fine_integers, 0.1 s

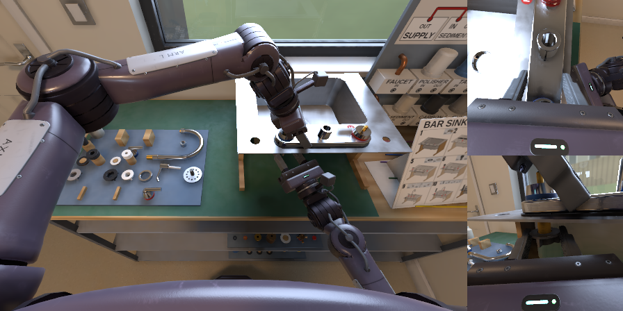R 501 -145 185, 89 42 19, 43 -90 1, 45. L 502 -193 240, 1 -57 -82, -100 -1 -1, 57. Base. Head 0 53. Camera 129 -2 646, 60 0 -80, 0 -100 0
50056,-14481,18527,-17648,-4072,-21422,4467,50156,-19287,24026,18867,-18690,5995,5668,0,0,0,6,9248

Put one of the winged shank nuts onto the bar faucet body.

50071,-14481,18535,-17645,-4045,-21413,5466,50082,-19293,23923,18865,-18686,5959,4675,1,-3,4,9,9239
